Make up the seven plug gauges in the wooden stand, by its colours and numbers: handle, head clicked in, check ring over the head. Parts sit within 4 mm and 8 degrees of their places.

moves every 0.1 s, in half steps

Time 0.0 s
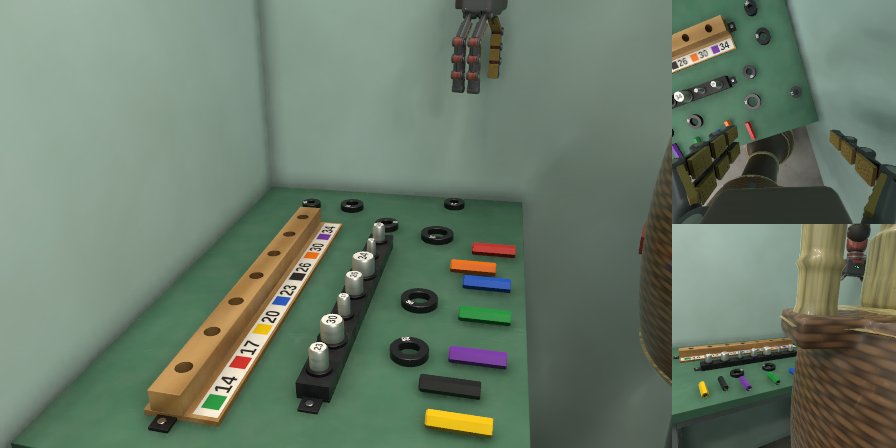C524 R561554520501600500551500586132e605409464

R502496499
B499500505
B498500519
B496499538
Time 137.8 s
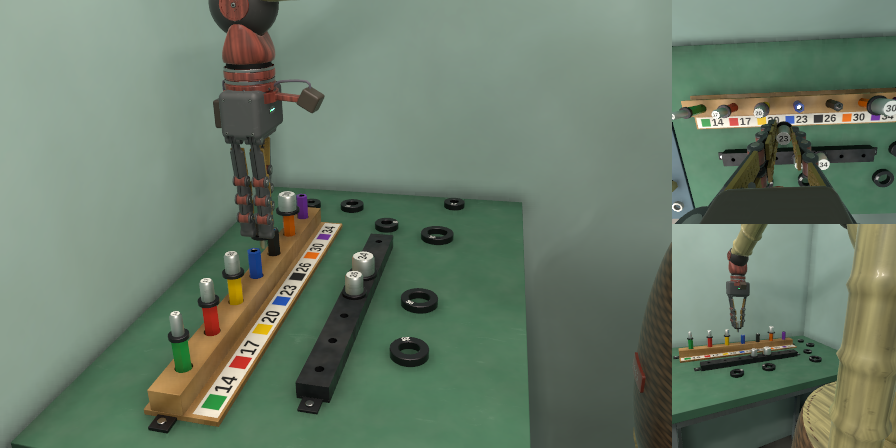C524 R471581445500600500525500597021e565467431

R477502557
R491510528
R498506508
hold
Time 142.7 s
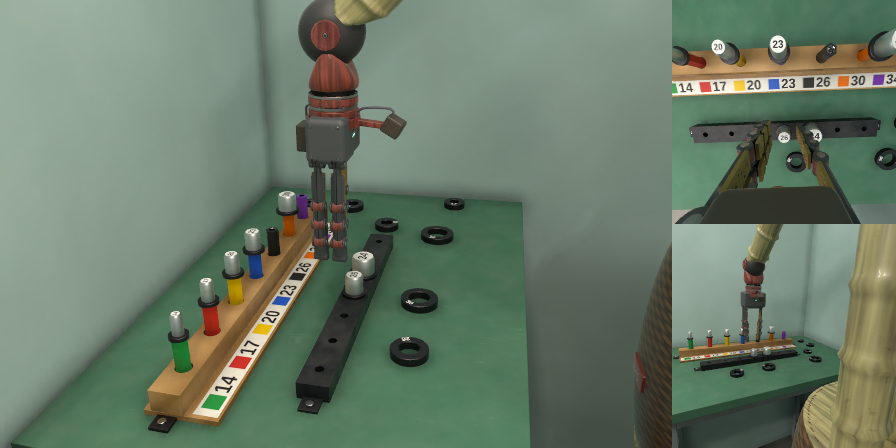C524 R499592444499600500525500597040e580457430

R549532489
R523522496
hold
hold
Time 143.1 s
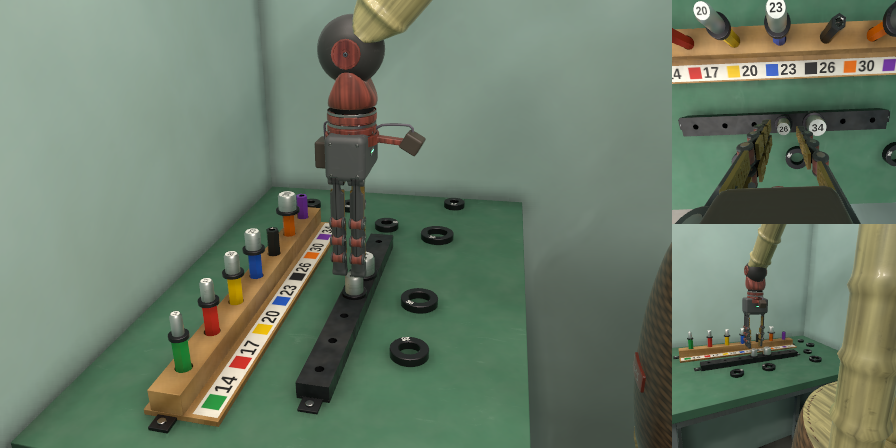C524 R503596443500600500525500597040e581457429

hold
hold
R503518501
R501540502498500501474
R503548501
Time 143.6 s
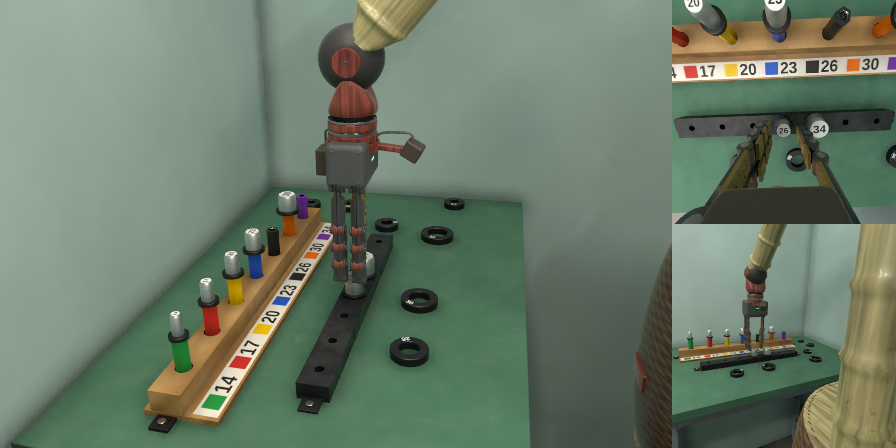C524 R504600443500600500525500597040e579459430

R501538502
R504520500
R503504501
hold
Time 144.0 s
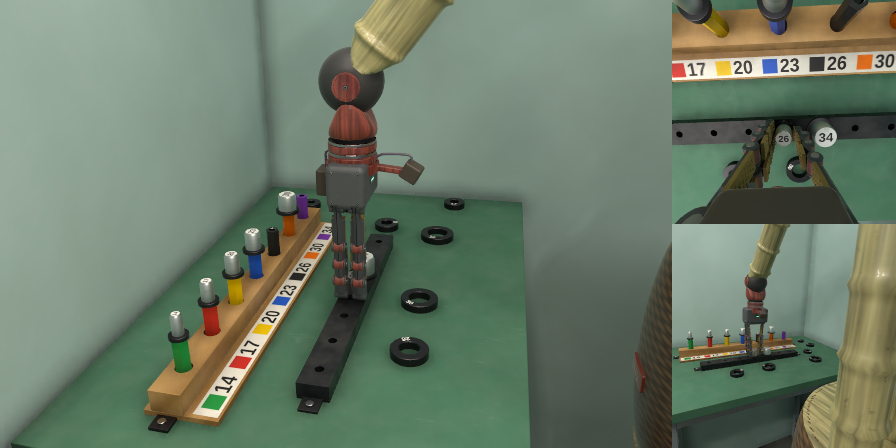C524 R503605443500600500525501597026e576461430

hold
hold
hold
hold
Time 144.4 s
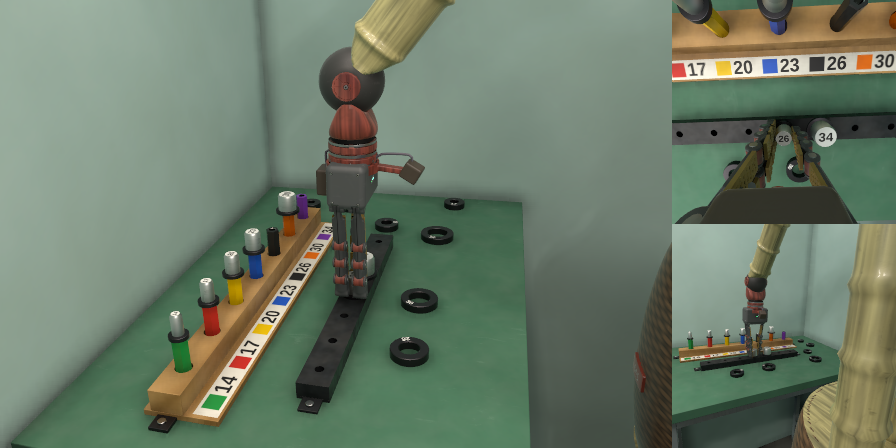C524 R503605443500600500525500597025e576461430

hold
R501498502
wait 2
R501476502
R499452503
R487434514
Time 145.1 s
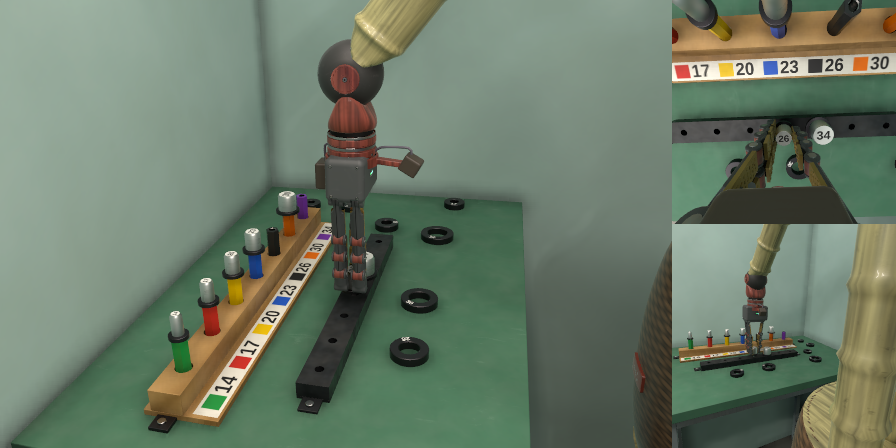C524 R503602443500600500525500597024e578459430

R472434527
R450440546
R433448561
R425454570
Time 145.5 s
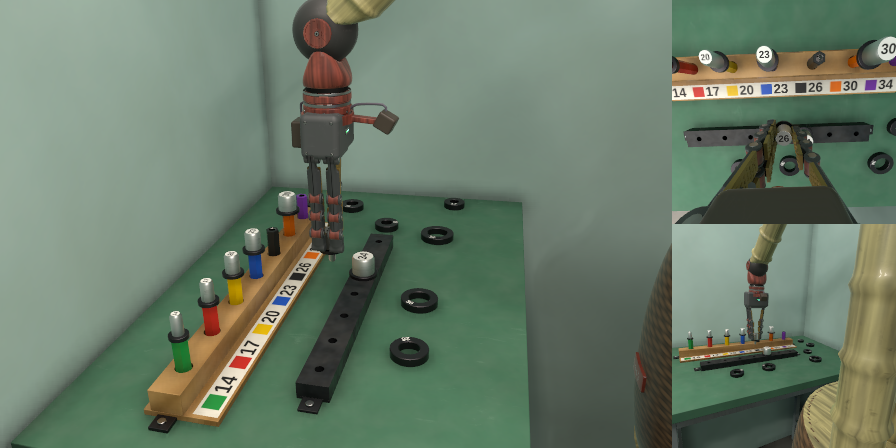C524 R493590451500600499525501597024e577459433

R425456570
R428454571
R430460567
R444480555503500501500
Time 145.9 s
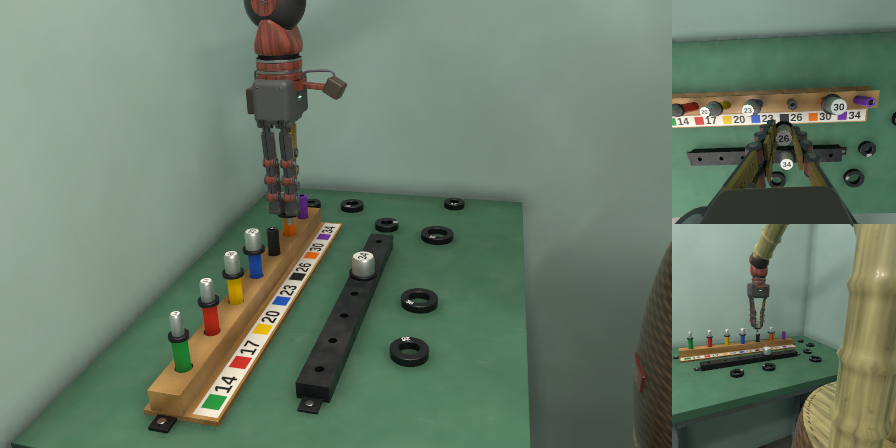C524 R477581466500600499525501597024e569466440

R461500536
R480508518
R497504506
hold
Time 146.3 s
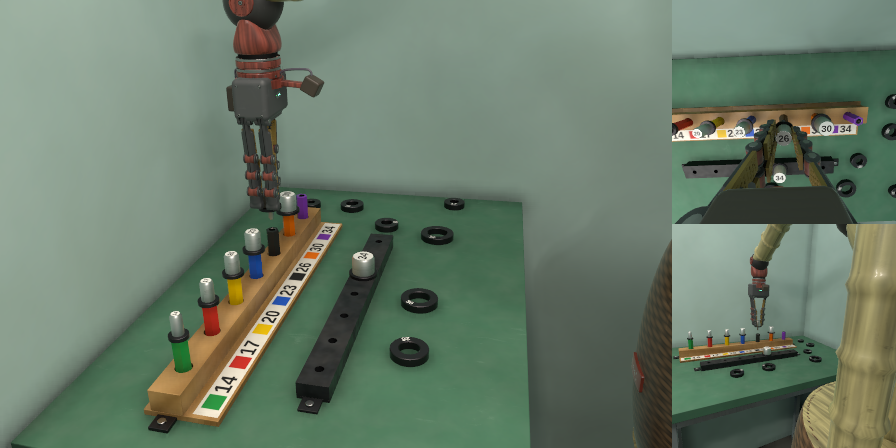C524 R472583471500600500525500597024e564471443

R504498500
hold
hold
hold
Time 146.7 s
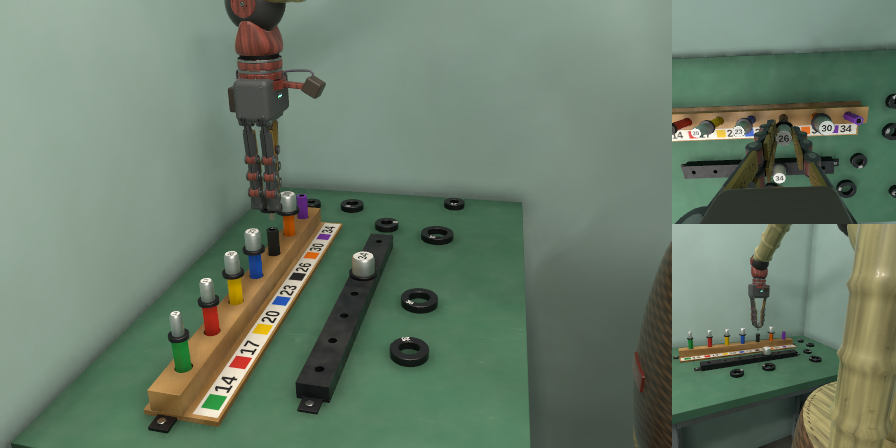C524 R472583471500600500525500597024e564471443

hold
hold
R503496498
hold
hold
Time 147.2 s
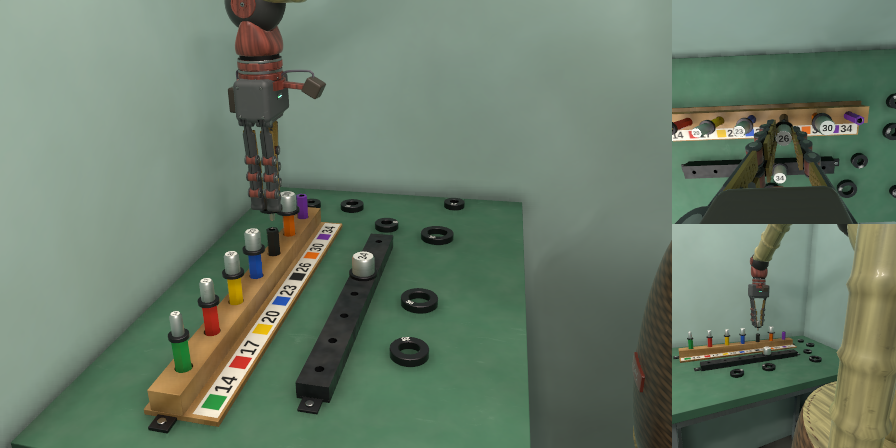C524 R472583470500600500525500597024e564471442

hold
R501508502
R502520503499500503500
R504526502
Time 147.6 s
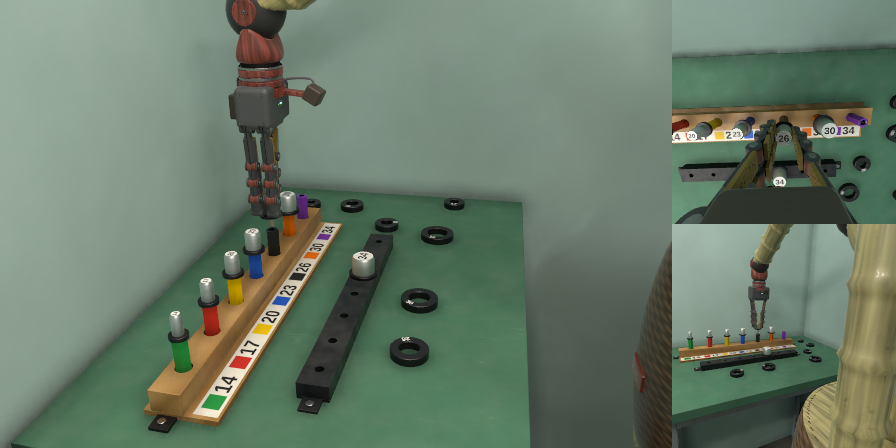C524 R472586471500600500525500597024e564472443

R503522501
R502522499
R503526501
R503530501
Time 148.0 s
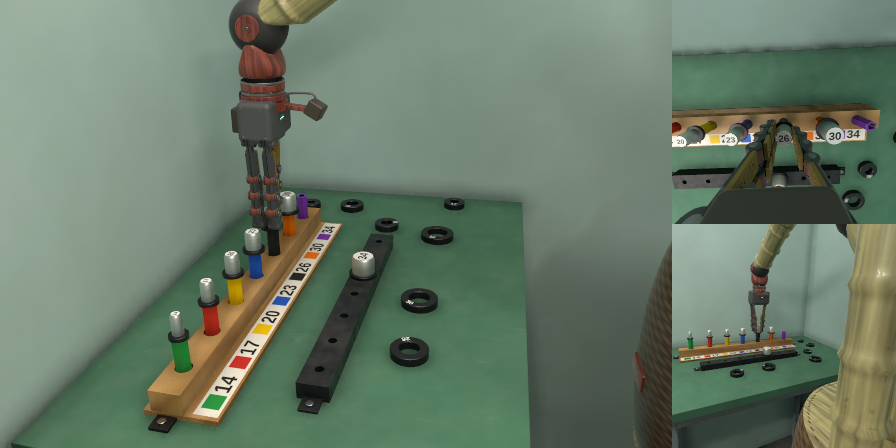C524 R472591471499600500525500597024e562474443

R503530501
R503526501
hold
R504514500
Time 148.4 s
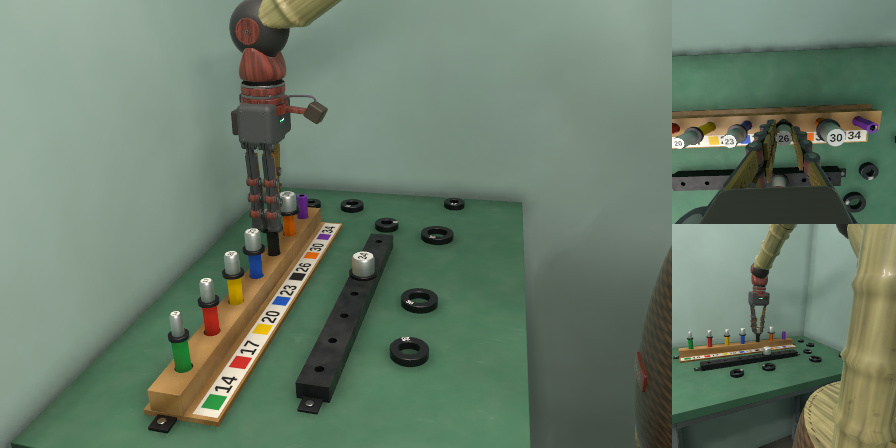C524 R471592471499600500525500597024e561475444

R504504500
R504496500
R504488500
R506492499
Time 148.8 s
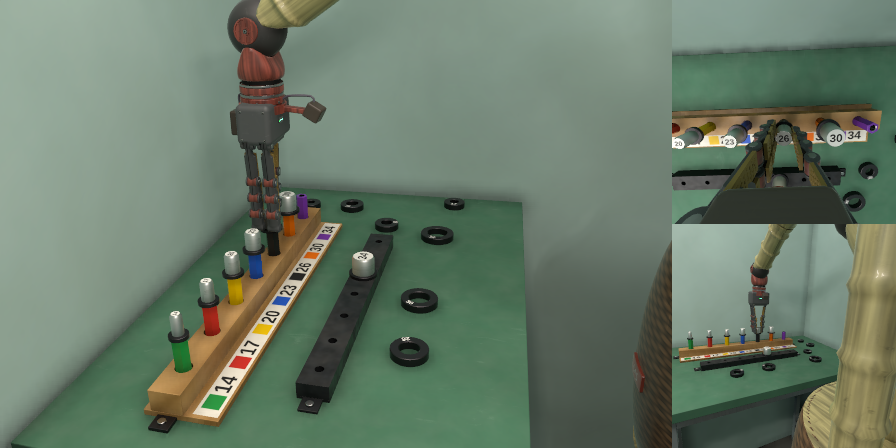C524 R471591471499600500525500597024e562475443

R504496500
R504500500
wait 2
R503498501500500500510
R503498501500500500509
hold
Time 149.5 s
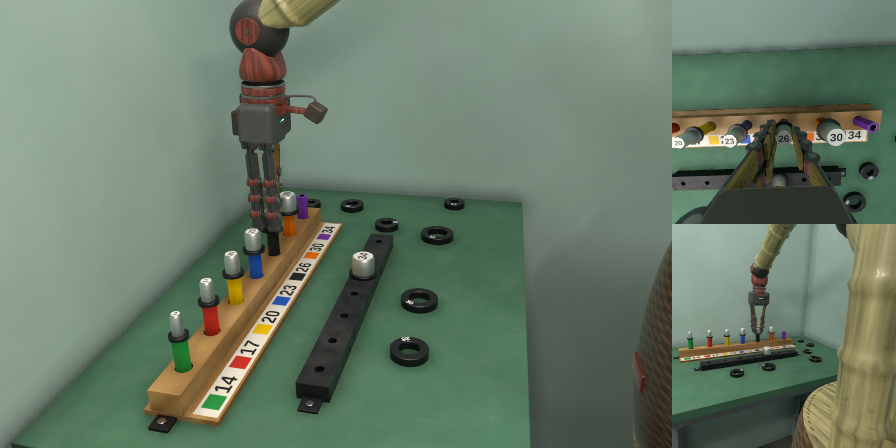C524 R472592471499600500525500597024e562474443

hold
hold
hold
hold
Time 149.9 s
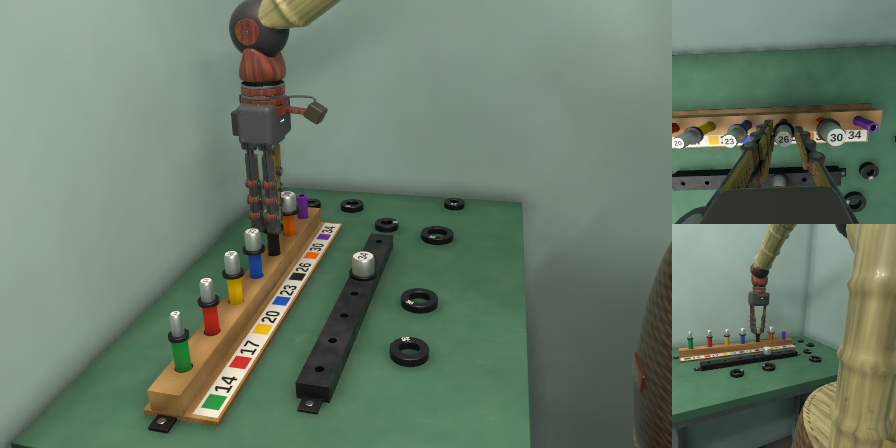C524 R472592471499600500525500597034e562474443

hold
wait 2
R508468498
R519444494500500500515
R552450482500500500500
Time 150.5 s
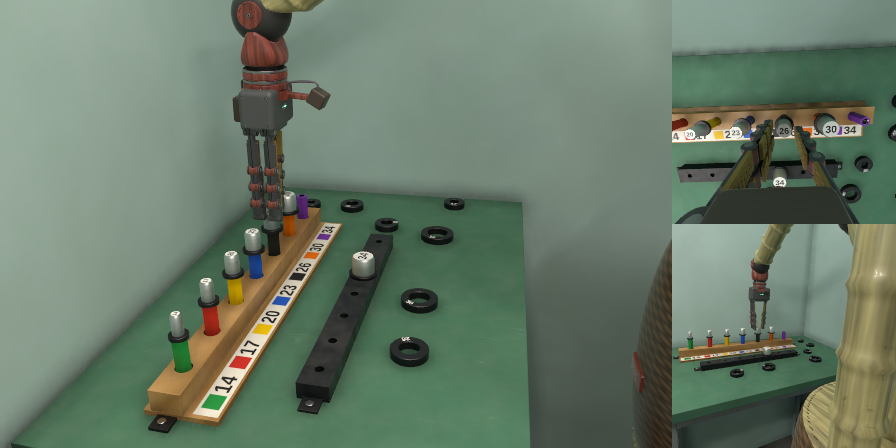C524 R474585470499600500525500597034e565471442

R586486470
R601512463
R599522464
R597528464
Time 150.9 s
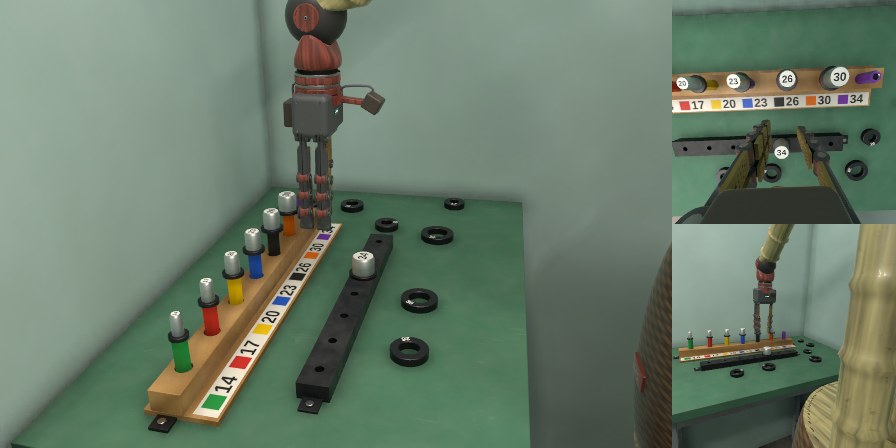C524 R494588462499600500525500597046e577460438

R591530467
R572532473
R548532484
R521520493
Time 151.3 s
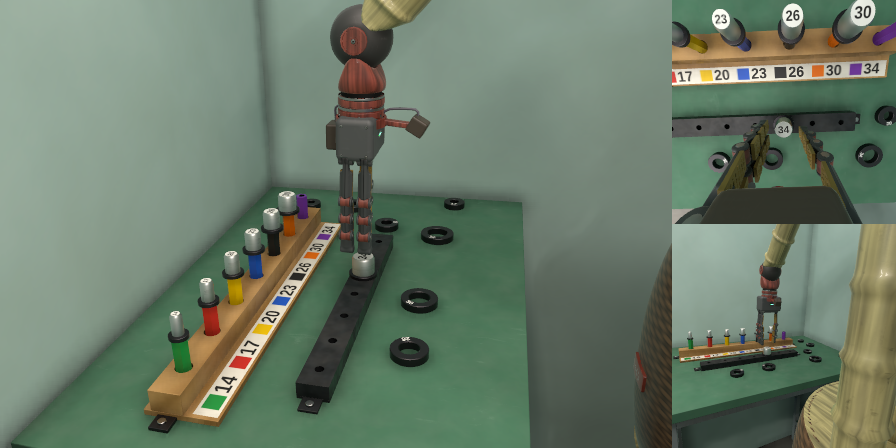C524 R507595457499600500525500597049e583456436

R508508498
hold
hold
hold
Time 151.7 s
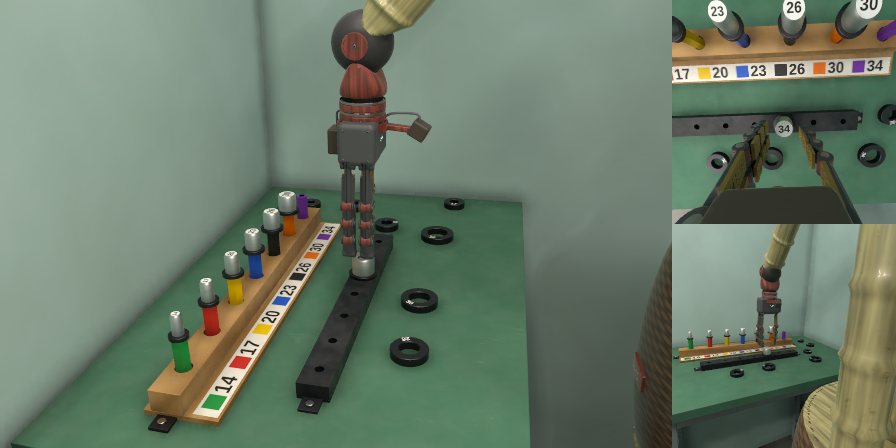C524 R507596457499600500525500597049e583457436

hold
R501520502
R501540502501500497474
R503550501
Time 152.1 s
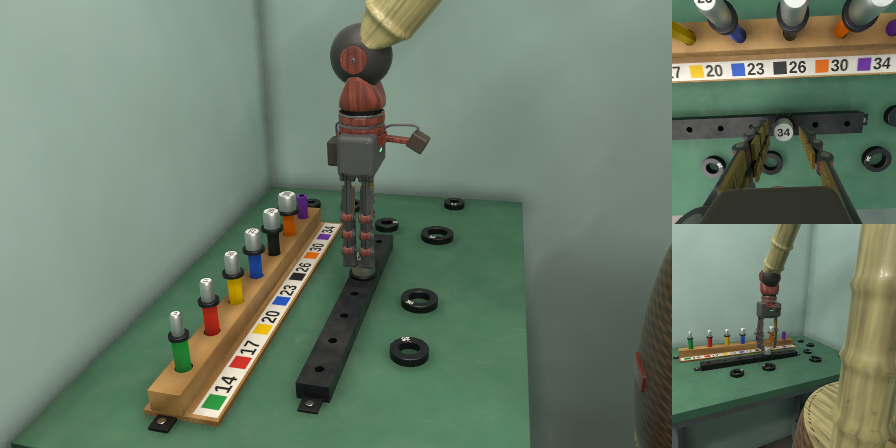C524 R507601457501600500525500597049e580459436

R501538502500500500500
R504522500
hold
hold
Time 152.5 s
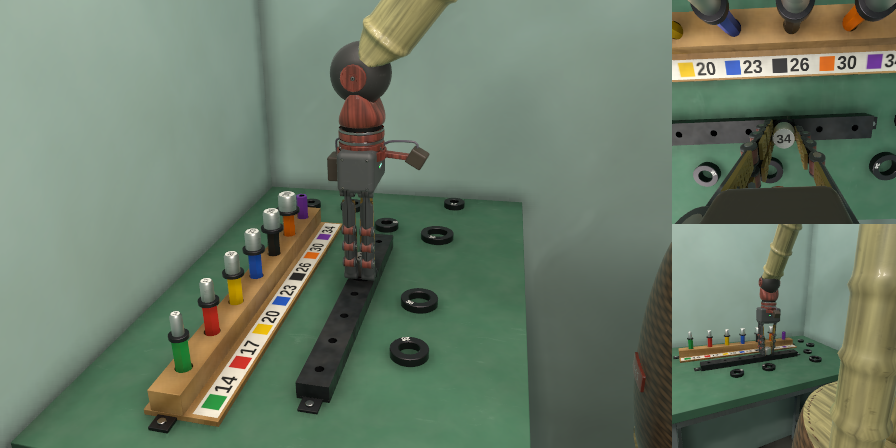C524 R507606457500600500525500597033e578462437

hold
hold
hold
R501476502
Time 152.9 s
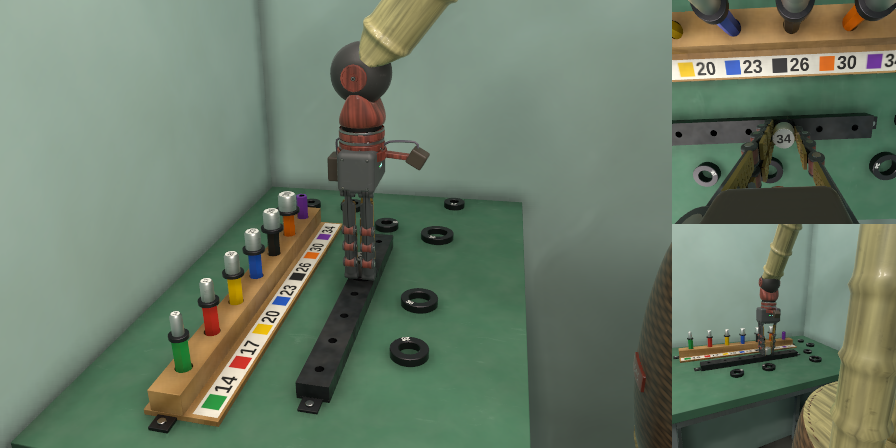C524 R507605457500600500525500597033e578462437

R500452504
R491434521
R484434541
R468444569
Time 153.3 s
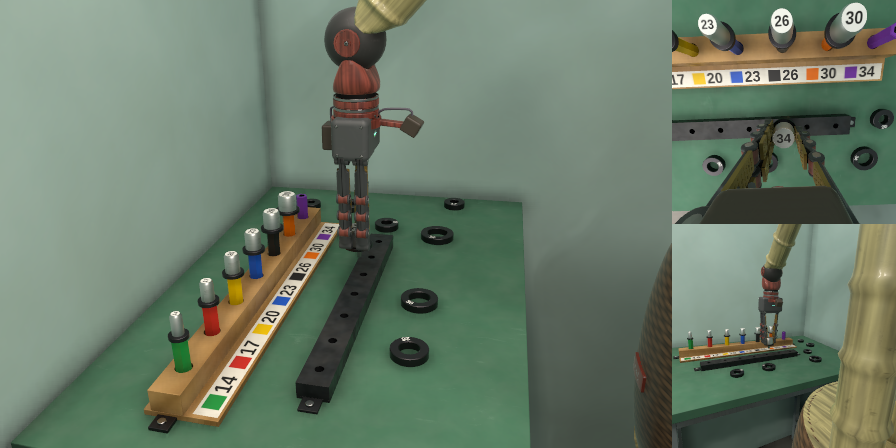C524 R504594463500600500525500597032e582458438

R456454589
R451462599
R451464599
R454462597
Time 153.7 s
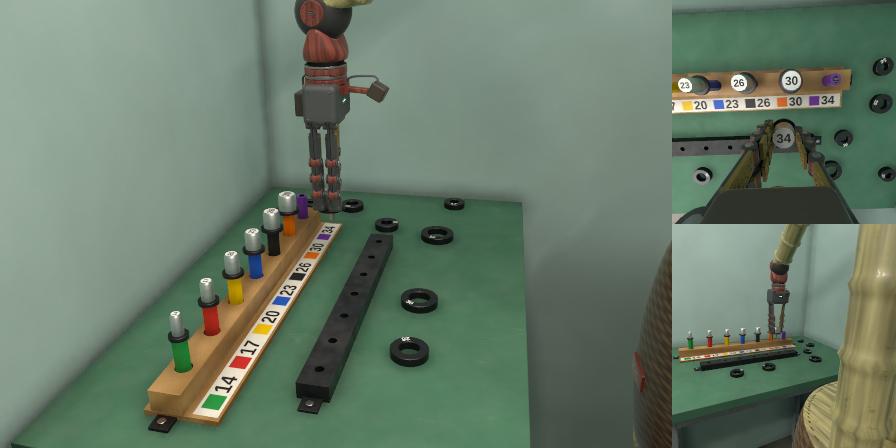C524 R494587483501600499525501597032e577462446

R454462597
R454464597
R454470593
R464488574
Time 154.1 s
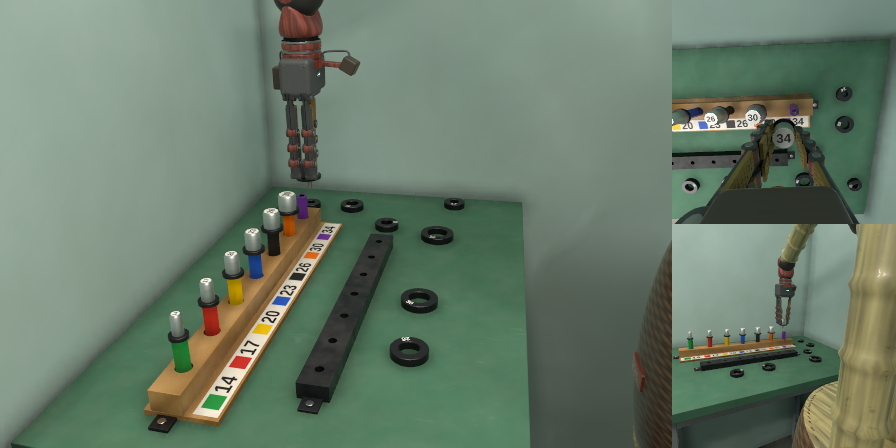C524 R484581502501600499525501597032e571470456

R476504551
R490510524
R497502506
R501498497
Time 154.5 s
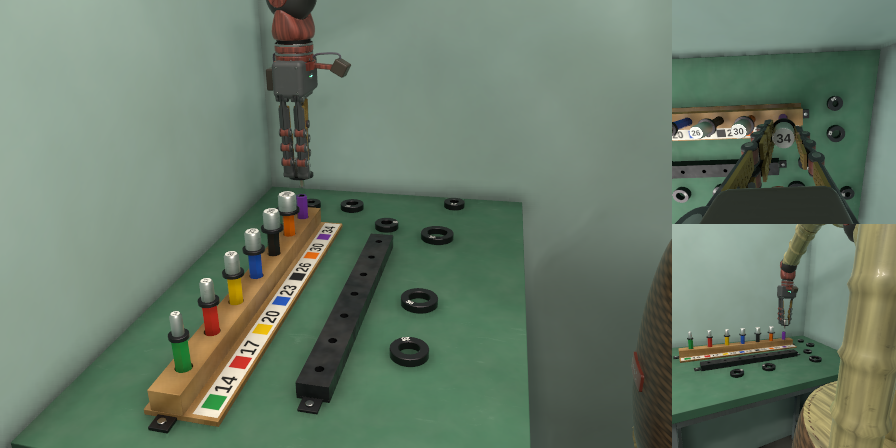C524 R481583508500600500525500597032e568475460

R502498496501500502500
hold
hold
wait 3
R502494495
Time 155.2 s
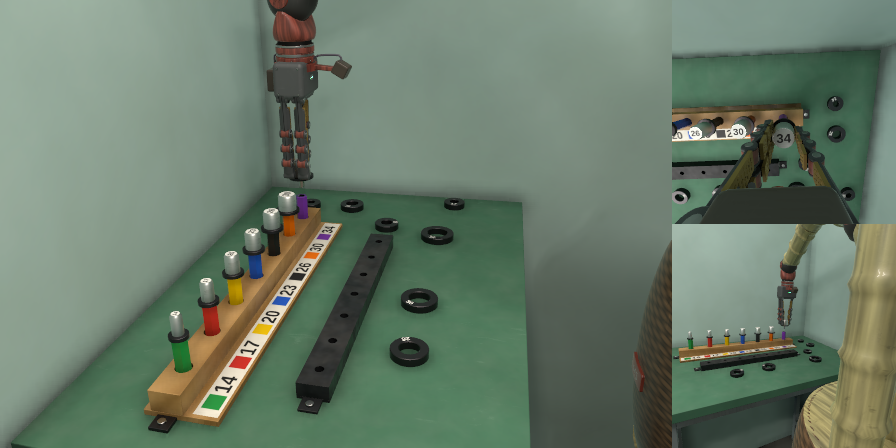C524 R481583508500600500525500597032e568475460

hold
hold
hold
R502506499501500502500
R502518496503500505500
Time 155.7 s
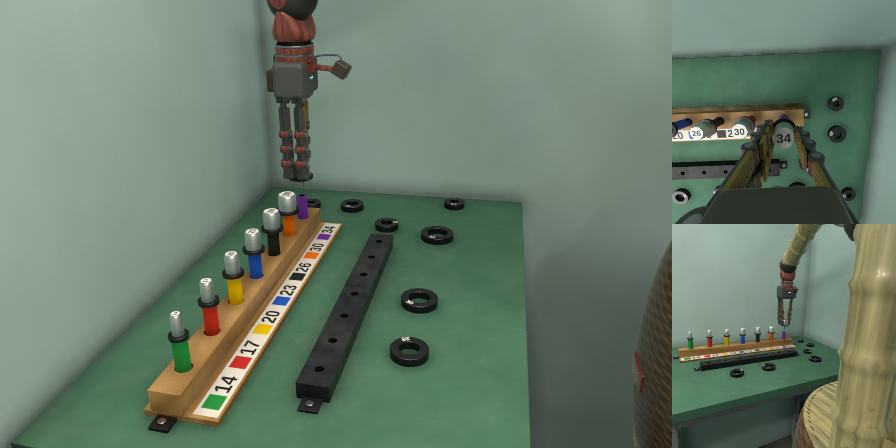C524 R481584507499600500525500597032e568475460

R502524496
R502520496
R502522499
R502526499
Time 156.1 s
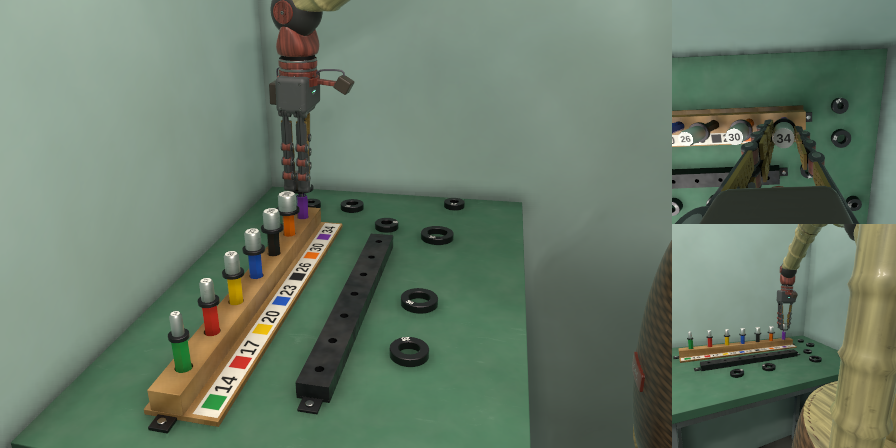C524 R481589507497600501525499597032e567476460

R503528498
R503528498
R503526498
R503522498500500500500
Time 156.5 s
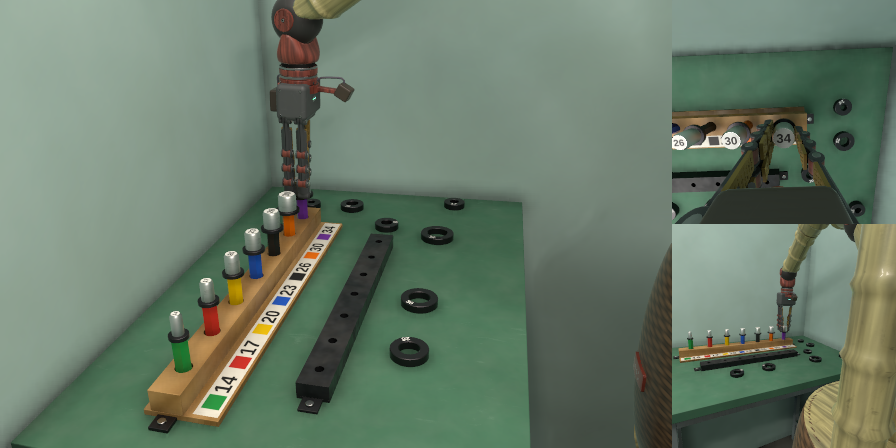C524 R481592507497600501525500597032e566478461

R503512498
R503502498
R503492498
R505486497
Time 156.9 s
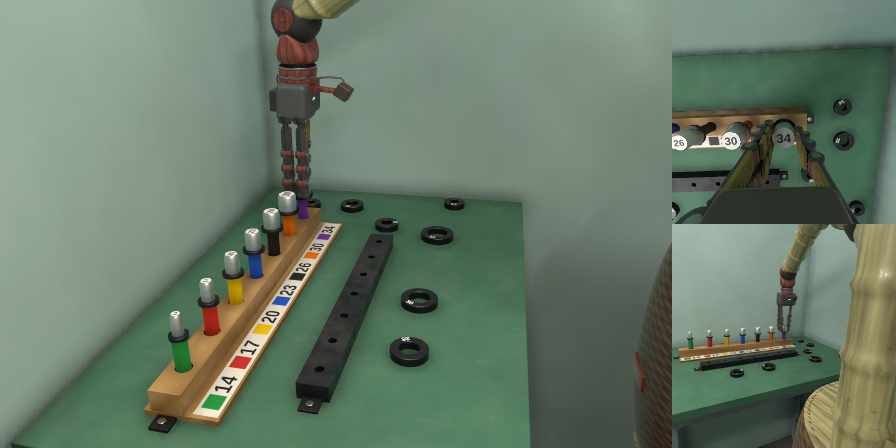C524 R481592507497600501525500597032e567478461

R505488497
R505494497
R503500498
hold
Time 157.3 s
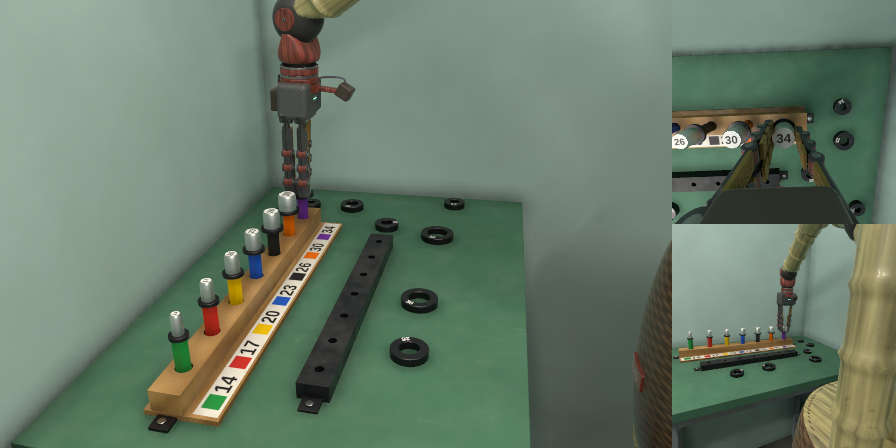C524 R481592507497600501525500597032e567477460

hold
R502496499500500500510
R502496499500500500508
hold
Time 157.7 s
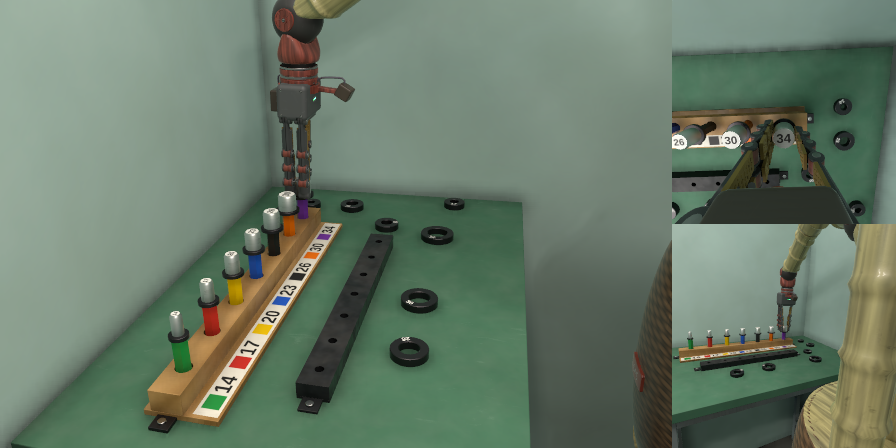C524 R481592507497600501525500597033e567477461

hold
hold
hold
hold
hold
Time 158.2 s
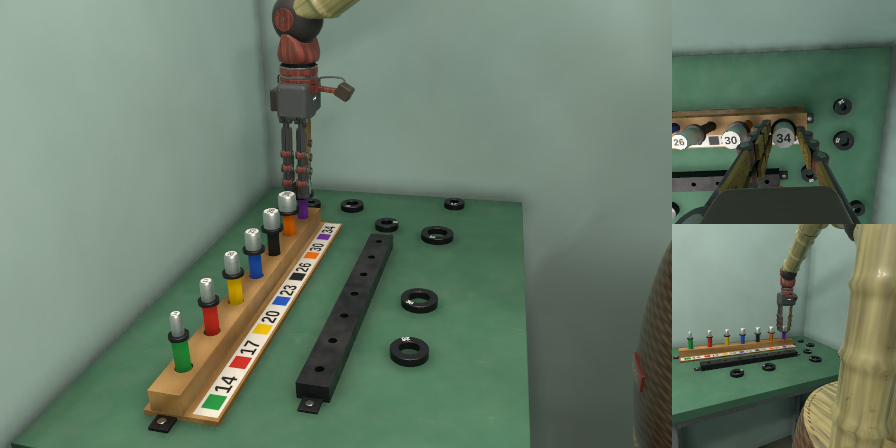C524 R481592507497600501525500597041e567477461

R504464500
R507434505500500500520
R524428530500500500500
R545456555
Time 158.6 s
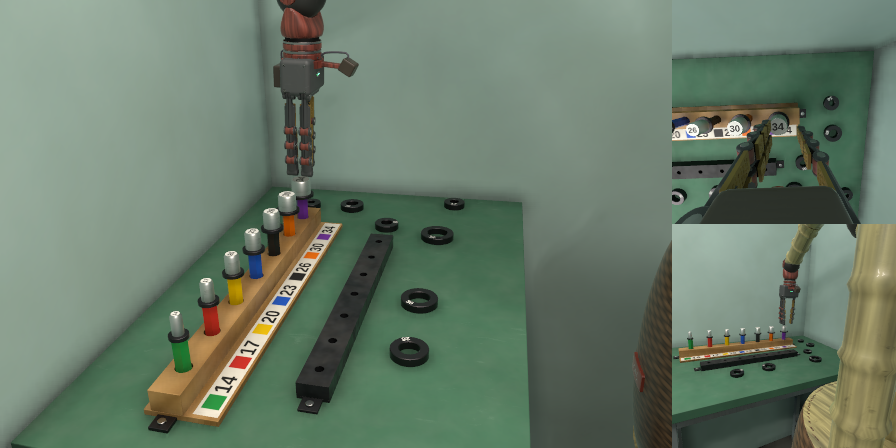C524 R484581511497600501525500597041e570473460

R557496576499500498500
R558528582
R559552579500500496500
R557554576
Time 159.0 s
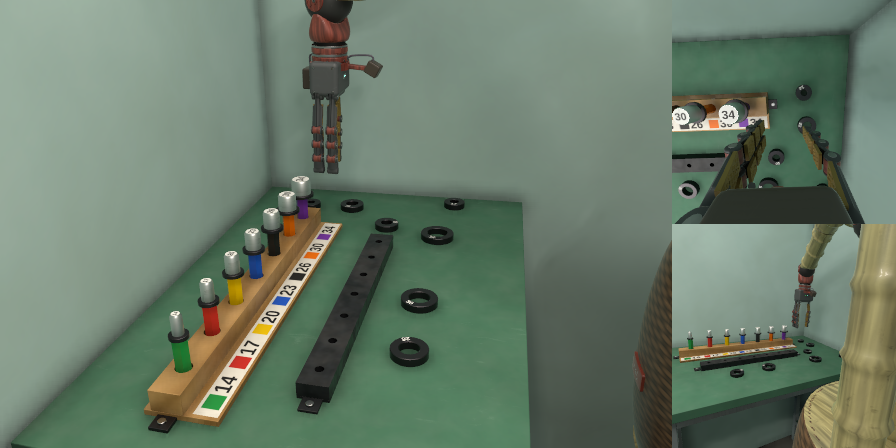C524 R496588528499600500525500597061e574475469

R552558567
R547560558
R533560539
R518552520
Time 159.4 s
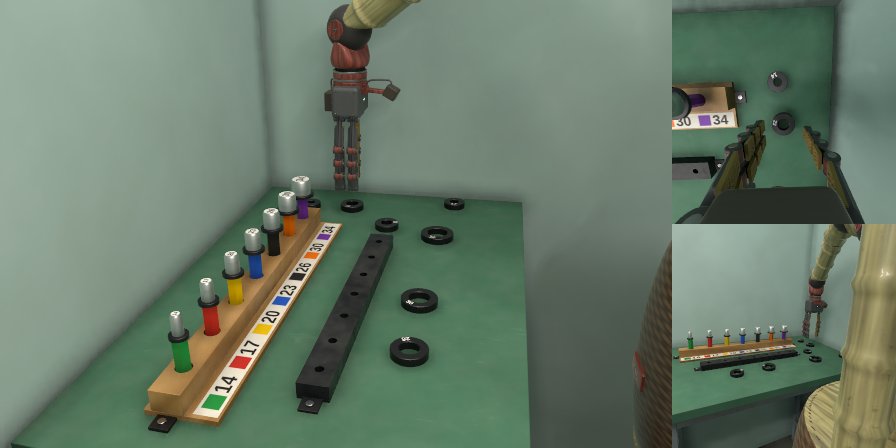C524 R504601539499600500525501597061e575482477

R506530506502500499500
hold
hold
R502494496500500500500
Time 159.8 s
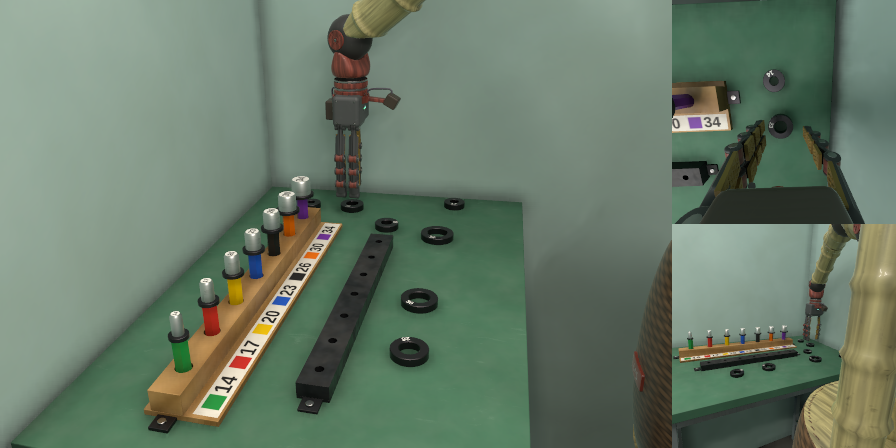C524 R504604539500600500525500597061e575484479

hold
hold
R500514491
R499532487500500500479
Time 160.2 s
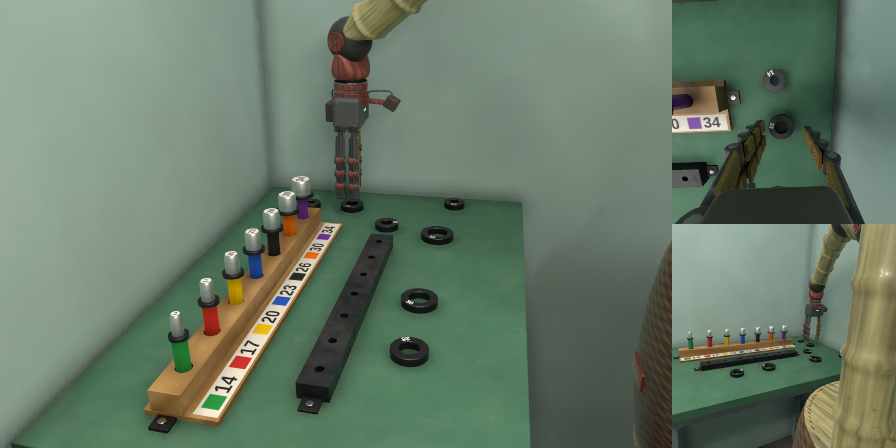C524 R504606538500600500525500597061e574484479

R500542488
R502534495
R502518496
hold
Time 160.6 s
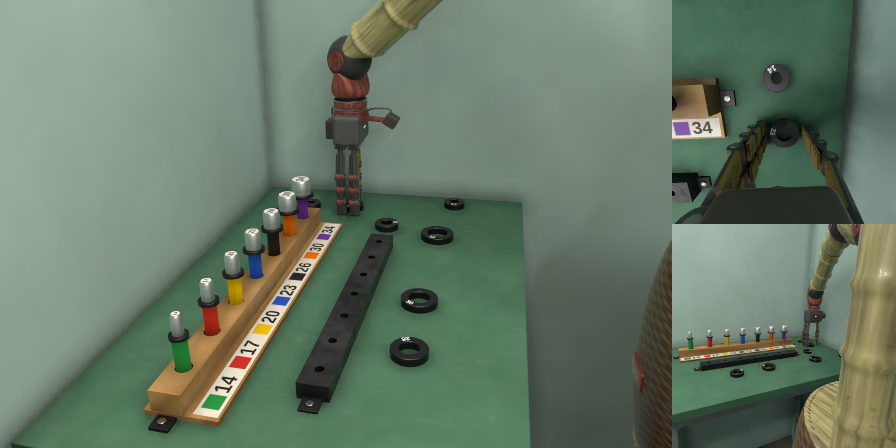C524 R504612538500600500525500597054e572488479

hold
hold
hold
hold
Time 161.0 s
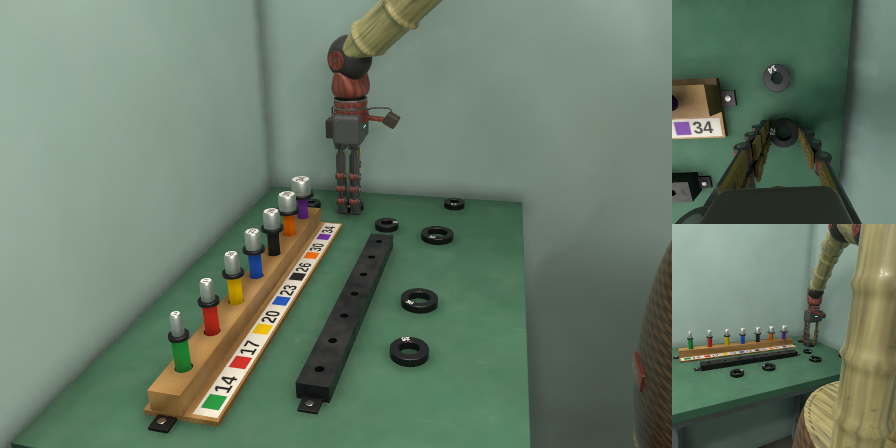C524 R504612537500600500525500597045e572488479

R500462496501500502493
R497426490501500502504
R491394475
R486394455
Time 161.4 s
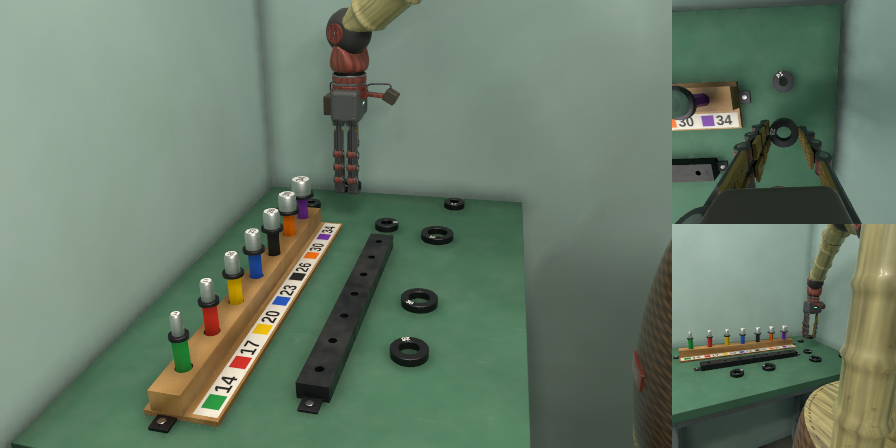C524 R503600535499600500525500597045e575481476

R474404434
R464422417
R459442404499500498500
R456456398
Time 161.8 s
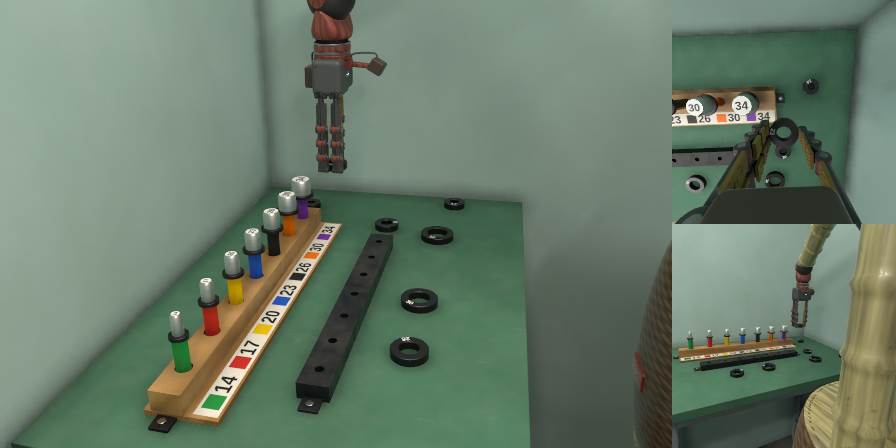C524 R495583517500600501525499597045e576471465

R456472394
R457480391
R456484389
R454486390
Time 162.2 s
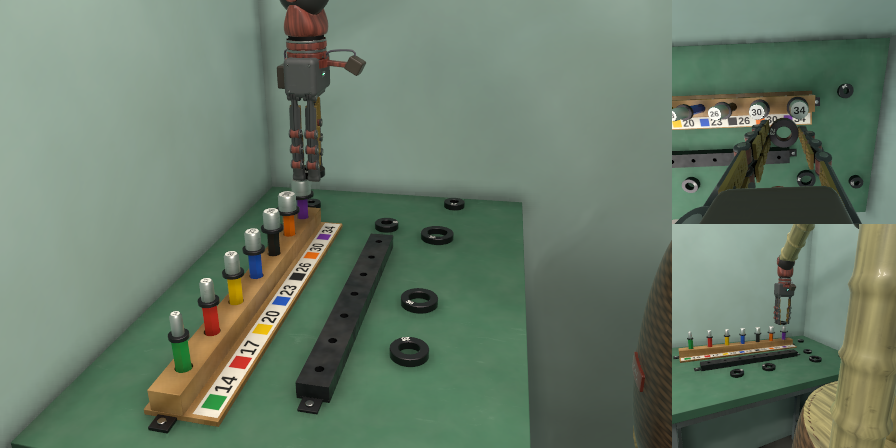C524 R486580495500600501525499597045e573468454

R455488392
R455486392
R457486391
R457486391
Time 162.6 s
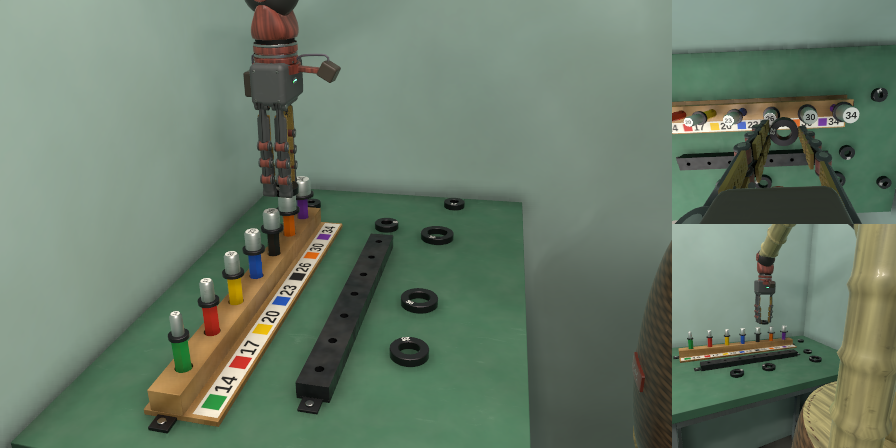C524 R476578473500600501525499597045e569467444

R455488392
R456492398
R467506418
R480518445
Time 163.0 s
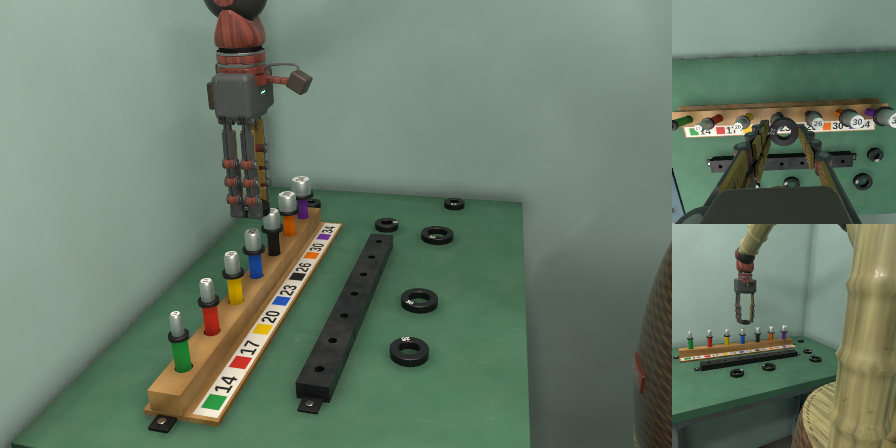C524 R468579453500600501525499597045e564470435

R491516475
R500508496
R504502502498500501500
hold
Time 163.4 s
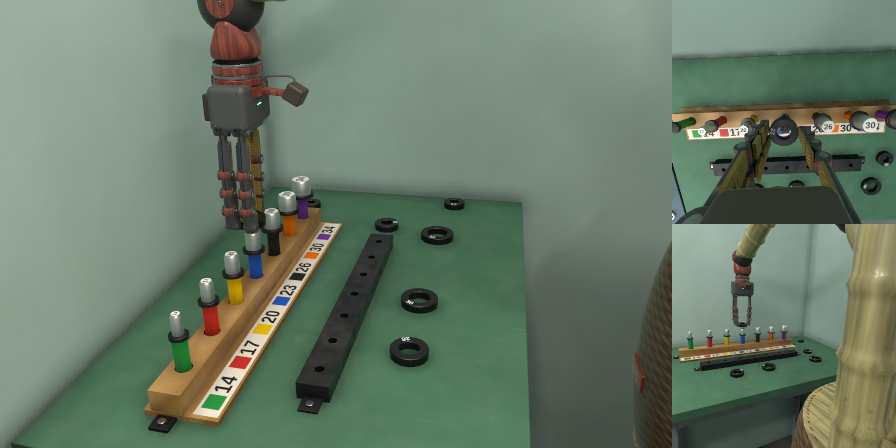C524 R467581451500600500525500597045e563471433

hold
hold
hold
hold
R503496505
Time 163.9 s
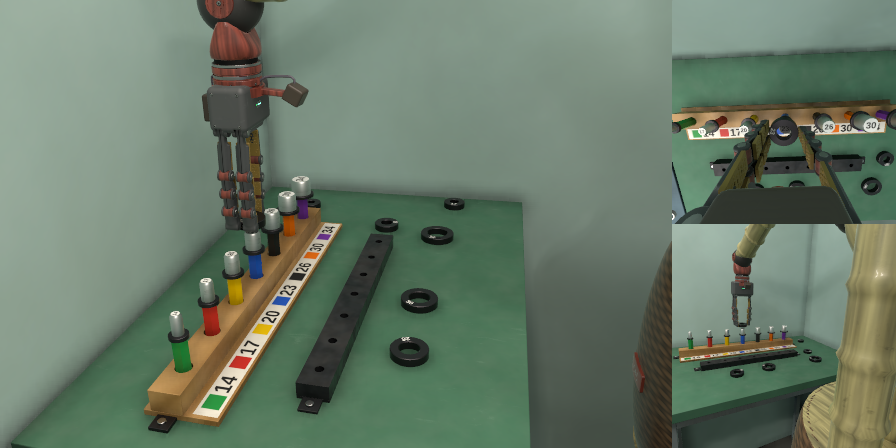C524 R467581451500600500525500597045e563471433

hold
hold
hold
R503500501499500494500
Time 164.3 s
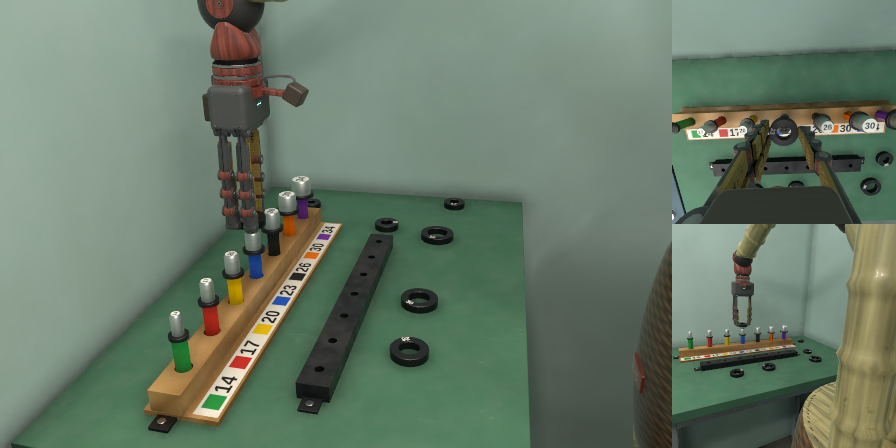C524 R467581452500600500525500597045e563471434

R504504502498500488500
R502512503496500489500
R502516503
R503518501499500498500
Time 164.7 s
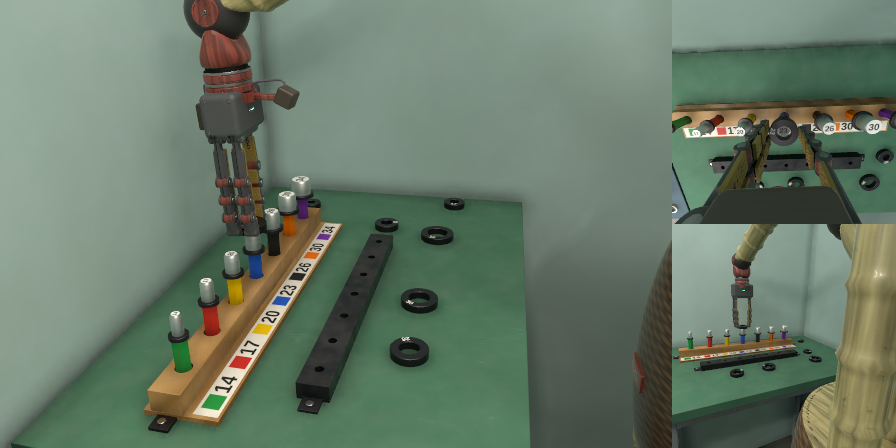C524 R467584452507600498525500597045e559476435

R504520500
R504526500
R503528501
R504518502
